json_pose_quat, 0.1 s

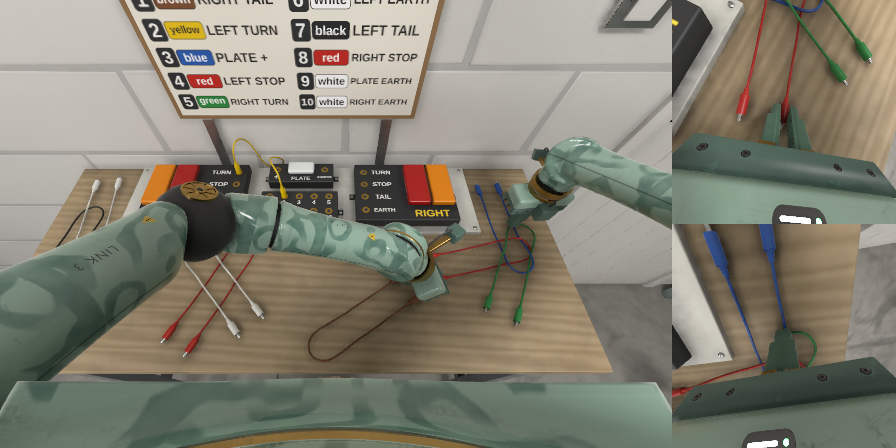R 491 -412 18, 5 -1 -100, 9 -100 2, 0. L 352 -213 16, 14 -57 -81, -97 -22 -1, 11. Base. Head 0 57. Camera 106 0 605, 54 0 -84, 0 -100 0
{"right": {"position": [0.491, -0.412, 0.018], "rotation": [0.007, 0.999, 0.044, 0.025], "gripper": 0.000}, "left": {"position": [0.352, -0.213, 0.016], "rotation": [0.187, 0.744, -0.594, 0.241], "gripper": 0.011}, "base": [0.000, 0.000, 0.000], "head": [0.002, 1.000]}

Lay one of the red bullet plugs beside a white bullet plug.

{"right": {"position": [0.492, -0.413, 0.015], "rotation": [0.006, 0.999, 0.044, 0.025]}, "left": {"position": [0.354, -0.210, 0.019], "rotation": [0.185, 0.745, -0.594, 0.241], "gripper": 0.000}}
